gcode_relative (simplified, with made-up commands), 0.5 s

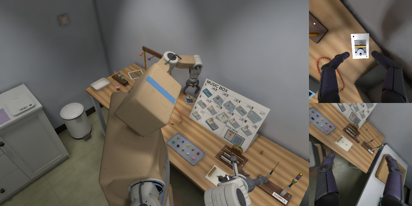R 367 -160 363, 47 49 -73, 88 -28 38, 126, tips 0 -74 146, 0 74 147. L 362 649 81, 0 16 -99, 100 1 0, 55, tips 0 36 146, 0 -36 147. Base. Camera 58 -482 1069, 2 73 -69, 100 -6 -4

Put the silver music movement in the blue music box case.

T2 G91 G1 X-0.9 Y2.1 Z-17.1 A-0.4 B0.4 C-0.5 S55.4
